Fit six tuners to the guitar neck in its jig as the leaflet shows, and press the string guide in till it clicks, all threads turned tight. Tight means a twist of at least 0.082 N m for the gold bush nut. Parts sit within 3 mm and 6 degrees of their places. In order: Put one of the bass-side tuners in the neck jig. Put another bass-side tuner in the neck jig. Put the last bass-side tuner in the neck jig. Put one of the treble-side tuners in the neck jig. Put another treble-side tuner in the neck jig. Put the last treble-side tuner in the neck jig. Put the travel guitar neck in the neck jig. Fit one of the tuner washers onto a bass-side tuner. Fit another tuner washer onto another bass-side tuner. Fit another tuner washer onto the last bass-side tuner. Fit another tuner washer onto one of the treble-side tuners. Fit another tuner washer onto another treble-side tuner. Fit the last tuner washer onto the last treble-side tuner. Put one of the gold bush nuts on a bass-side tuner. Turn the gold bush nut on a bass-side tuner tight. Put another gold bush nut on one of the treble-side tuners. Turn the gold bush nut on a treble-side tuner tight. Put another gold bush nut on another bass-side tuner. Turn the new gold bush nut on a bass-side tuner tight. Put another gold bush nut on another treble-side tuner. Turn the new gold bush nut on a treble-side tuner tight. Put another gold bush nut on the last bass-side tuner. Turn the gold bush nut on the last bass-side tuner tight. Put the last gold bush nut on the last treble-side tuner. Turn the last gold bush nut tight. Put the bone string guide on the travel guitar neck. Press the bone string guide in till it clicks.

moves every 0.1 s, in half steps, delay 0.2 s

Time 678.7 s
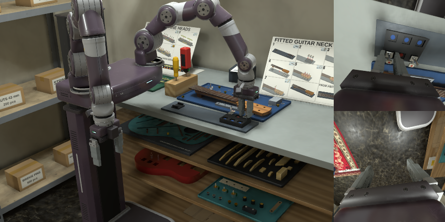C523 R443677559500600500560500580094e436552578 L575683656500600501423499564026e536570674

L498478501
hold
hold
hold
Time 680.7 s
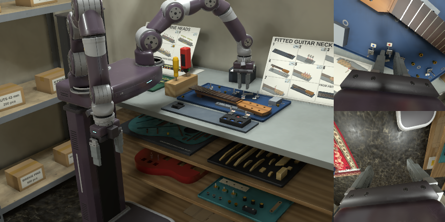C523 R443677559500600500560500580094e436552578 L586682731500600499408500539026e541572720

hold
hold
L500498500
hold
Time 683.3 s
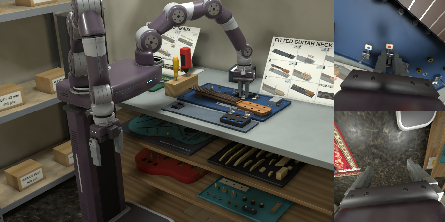C523 R443677559500600500560500580094e436552578 L586691731500600500408500540020e544579720

L484450446501574497500
L482456439502588499500
L482462434502592499500
L482472434502594499500
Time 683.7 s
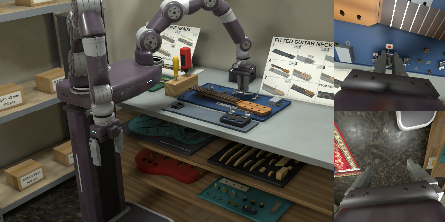C523 R443677559500600500560500580094e436552578 L583680721502600501438501578020e539568714

L481482437502594499500
L481492437502592499500
L482496434503592498500
L482498434504594500500
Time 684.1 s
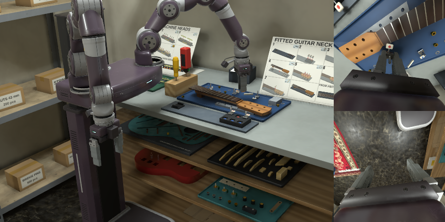C523 R443677559500600500560500580094e436552578 L580676708504600500503500600020e536563705

L483498436504592500500
L483498436503592498500
L483498436505592497500
L483498436505592497500
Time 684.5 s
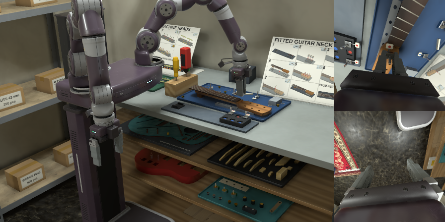C523 R443677559500600500560500580094e436552578 L576676693505600501566496575020e534561697

L483498436506592499500
L483498436506592499500
L484498438506592499500
L484498438508592498500
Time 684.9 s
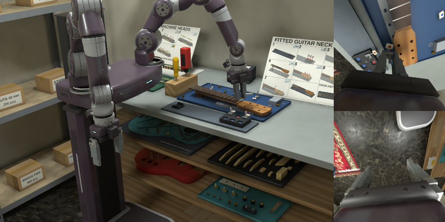C523 R443677559500600500560500580094e436552578 L573676679507600501599493514020e532560688

L483498440508586498500
L485500448505574497500
L489502458503560498500
L492512475502538499500
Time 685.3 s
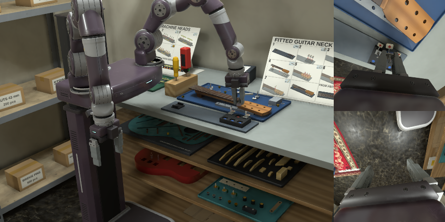C523 R443677559500600500560500580094e436552578 L569676666510600501587492452020e529560680

L496522489500520500500
L498528497500508500500
L498528501
L498518501
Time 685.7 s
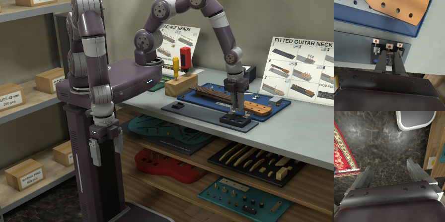C523 R443677559500600500560500580094e436552578 L568681662510600500576493436020e531563677

hold
hold
hold
L499510503501500502500
L499522503
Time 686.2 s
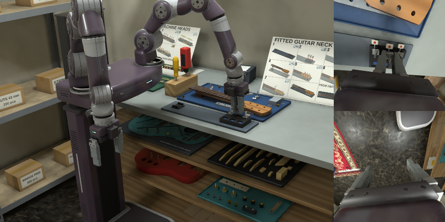C523 R443677559500600500560500580094e436552578 L568683662510599500576492436020e531565676

L494518501
L491506501
L492502502500500504500
L497502502501500509500
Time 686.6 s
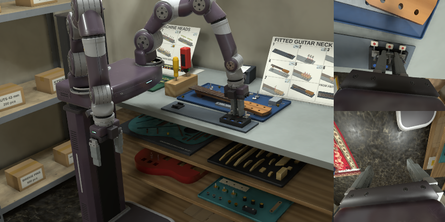C523 R443677559500600500560500580094e436552578 L568687663509600501576493436020e533567676

L499502503499500514500
L499502503499500517500
hold
L498498501499500503500
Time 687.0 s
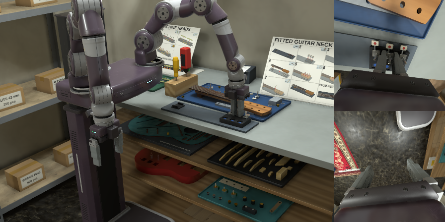C523 R443677559500600500560500580094e436552578 L568687663501600501577500436020e535570676

hold
hold
L498500501500500500510
L498502501500500500506
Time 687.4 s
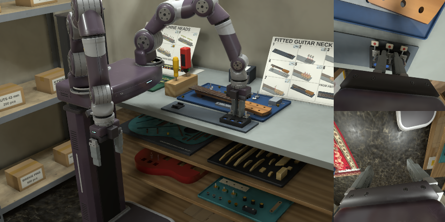C523 R443677559500600500560500580094e436552578 L568687663498600500577501436020e536570676

hold
L501494502
L501474502
L498454501
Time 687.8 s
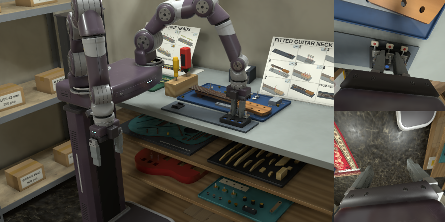C523 R443677559500600500560500580094e436552578 L568687663498600501577502436026e536570676

L497452502
L498462501
L498478501
hold
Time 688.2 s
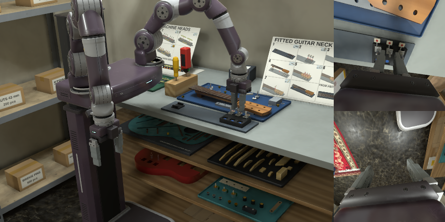C523 R443677559500600500560500580094e436552578 L568679663499600500577501436026e532564678

hold
hold
L512498528500498500500
L526498559500496500500
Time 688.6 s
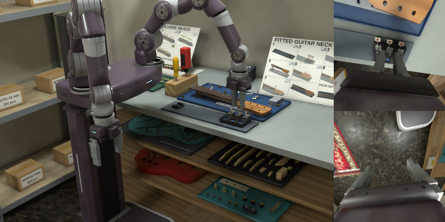C523 R443677559500600500560500580094e436552578 L568678663498600500577502436026e532563678

L541500588500494500500
L551500605499492498500
L556498613499492498500
L554498614502492499500
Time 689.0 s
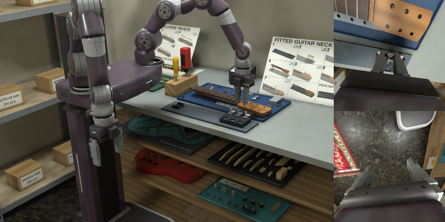C523 R443677559500600500560500580094e436552578 L576678679498600500579501439026e536564689

L556498613502492499500
L557500615501492497500
L554500614502492496500
L553500613503492498500
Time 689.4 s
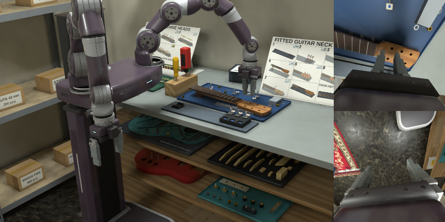C523 R443677559500600500560500580094e436552578 L589678703498600499583501444026e542570703

L546506596502492499500
L537516578502494499500
L526520555
L516518535501498497500
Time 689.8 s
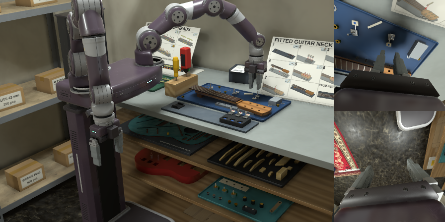C523 R443677559500600500560500580094e436552578 L599680724499600499586501448026e546579715

L507510516501498497500
hold
hold
hold
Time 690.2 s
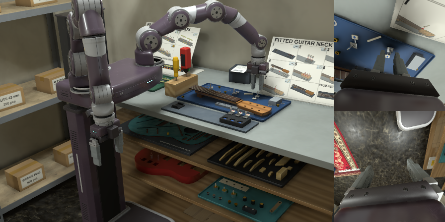C523 R443677559500600500560500580094e436552578 L601683728499600499586500449026e548583718

hold
hold
L497496499
L496496498
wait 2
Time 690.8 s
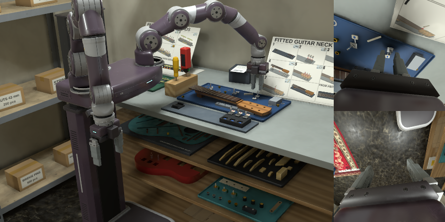C523 R443677559500600500560500580094e436552578 L601683728500600499586500449026e547583717

hold
L500518500
L503536501502498499500
L502538499
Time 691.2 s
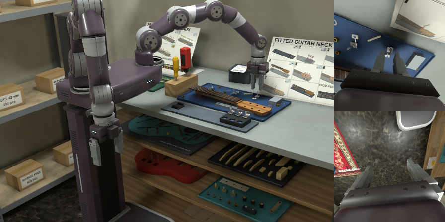C523 R443677559500600500560500580094e436552578 L601684728499600499586500449026e548584717

L500528500
L498522501
L498518501
L497510499
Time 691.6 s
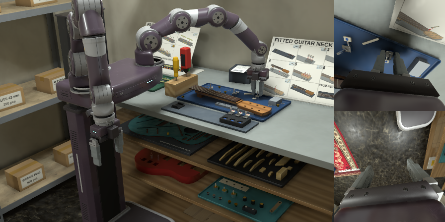C523 R443677559500600500560500580094e436552578 L602692728500600500587500450026e549590717

hold
hold
hold
L498498501500500500487
hold
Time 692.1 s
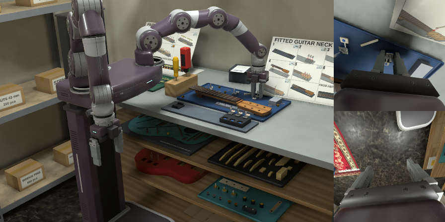C523 R443677559500600500560500580094e436552578 L602693728500600500587500450026e550591717

hold
hold
hold
L497498499500500500504
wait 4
L494472494
L489446481499502498500
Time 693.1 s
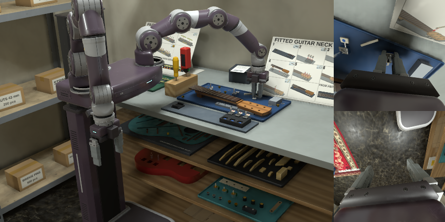C523 R443677559500600500560500580094e436552578 L602693728500600500587500450020e550591717

L471432452497504499500
L455430424496504500500
L449434410496506500500
L444444403497506502500
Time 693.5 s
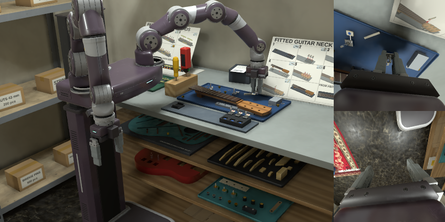C523 R443677560500600500560500580094e436552578 L598683721501600499586499449020e545576712

L441460398495506503500
L441474393494508501500
L440488391493508500500
L436496389494508501500
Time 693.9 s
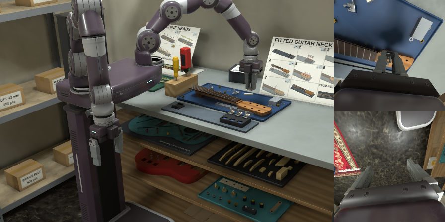C523 R443677559500600500560500580094e436552578 L586672700501600497583497445020e537563700

L435498387494508501500
L438498388493508500500
L437500391493506500500
L441504398494506501500
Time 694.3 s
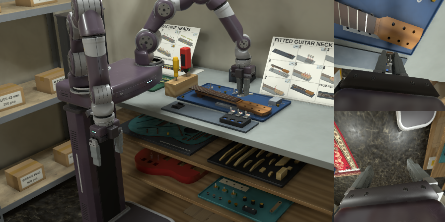C523 R443677559500600500560500580094e436552578 L573672676501600494580495440020e530558688

L453516416494506501500
L466530439
L480536466496502500500
L490536483497502499500
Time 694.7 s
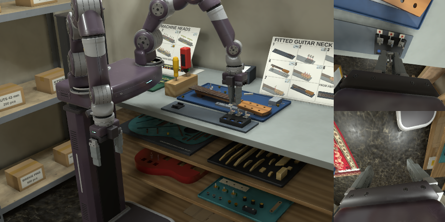C523 R443677559500600500560500580094e436552578 L562674657501600491577493437020e527559677

L496534493
L497530499
L498516501
hold
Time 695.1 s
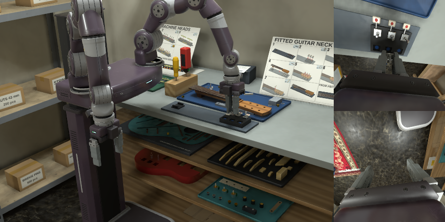C523 R443677559500600500560500580094e436552578 L560682653501599490577493437020e530565675

hold
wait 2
L499500503
hold
hold
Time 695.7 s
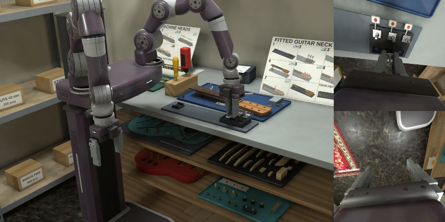C523 R443677559500600500560500580094e436552578 L560684653501599489577492437020e530565675

L499498503
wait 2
L498510501498500501500
L498522501
L499518505498502501500
